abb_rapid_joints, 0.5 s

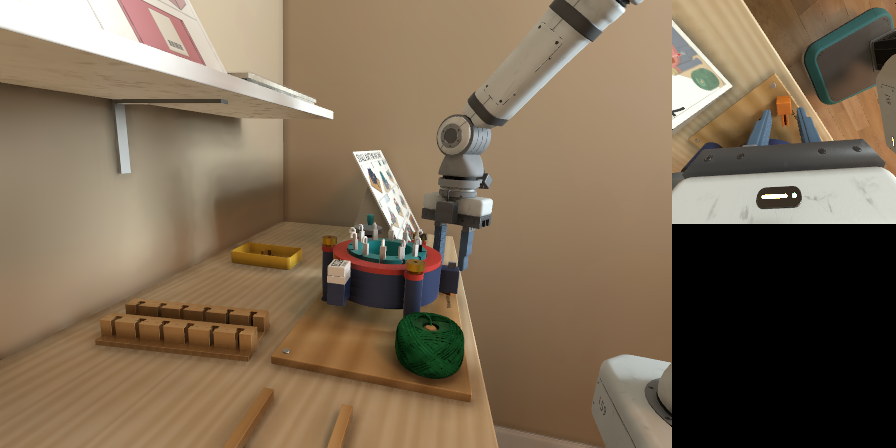R joints 29 9 128 0 44 -96, 392 -185 856, 0 0 -100, -92 39 0, 36. Torso joints 359. Base. Camera 362 482 1060, 36 -91 -22, -93 -37 3
MoveAbsJ [29.2,8.5,127.6,0.1,44.1,-96.0], vmax, fine, tool0;
g_MoveTo 36.0;
Set_torso [359.4];
Set_base [0.0,0.0,0.0];

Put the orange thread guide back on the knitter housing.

MoveAbsJ [29.1,12.0,129.6,0.1,38.6,-95.9], vmax, fine, tool0;
